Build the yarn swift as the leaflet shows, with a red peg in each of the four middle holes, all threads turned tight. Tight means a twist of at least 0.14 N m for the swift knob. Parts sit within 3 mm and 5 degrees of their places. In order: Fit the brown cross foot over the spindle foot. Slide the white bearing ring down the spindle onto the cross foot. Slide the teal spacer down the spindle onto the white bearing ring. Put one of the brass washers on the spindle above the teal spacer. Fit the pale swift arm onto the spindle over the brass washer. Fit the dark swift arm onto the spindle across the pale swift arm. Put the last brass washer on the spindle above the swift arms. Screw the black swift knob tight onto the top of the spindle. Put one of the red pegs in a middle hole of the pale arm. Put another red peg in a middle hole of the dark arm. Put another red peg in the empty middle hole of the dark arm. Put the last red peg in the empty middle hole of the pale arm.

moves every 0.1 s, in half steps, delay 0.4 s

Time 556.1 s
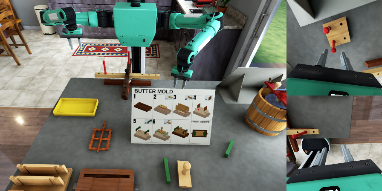C541 R388623517500600500401500485046e325593580 L556654455500600501412500547040e612577525

L503512503
L505524504e496508494
L503536503e493510491
L501538503
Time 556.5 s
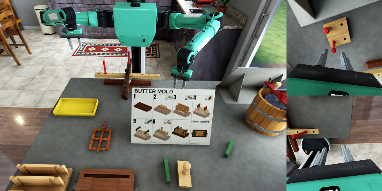C541 R388623517500600500401500485046e325593580 L556654455500600500411500547040e612578525

L499530502
L499518502497500501460
L501508503
hold
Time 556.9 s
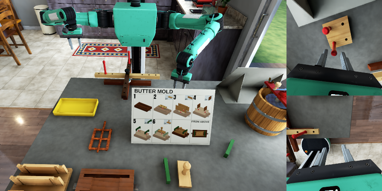C541 R388623517500600500401500485046e325593580 L556662455500600500412500547040e612580524

hold
hold
hold
hold
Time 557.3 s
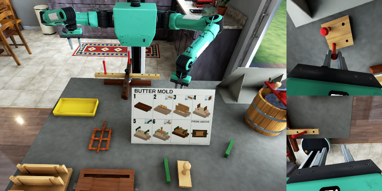C541 R388623517500600500401500485046e325593580 L556664455500600499411500547017e612581524

hold
L501478503500500500509
L497454501
L483428504
L465416508e482460497
L432426514e463458484
L402446520e448468469
L386468522e437474463
